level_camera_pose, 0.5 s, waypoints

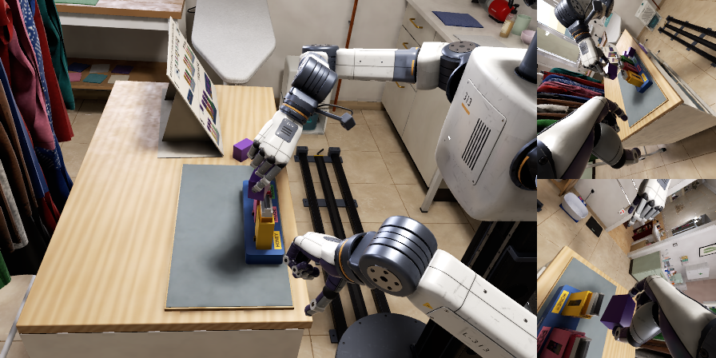R 35 576 721, -41 91 9, -23 -1 -97, 34, tips 15 13 124, 15 80 125, 6 45 63, -11 43 56, -22 41 51. L 107 569 441, -35 93 -8, 22 0 -97, 36, tips 15 -12 124, 15 -82 125, 7 -43 74, -10 -40 66, -21 -39 60. Base. Camera 796, 5 62 78, 100 -9 0
R509644430459591509477499403034t500500500i500500500m500500500r500500500l500500500 L527642360465593492522500403036t500500500i500500500m500500500r500500500l500500500 B500500500

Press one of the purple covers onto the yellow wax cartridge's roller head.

R514646428459591497505498400019t501522496i502477496r501500500l501499501 Ll500500499
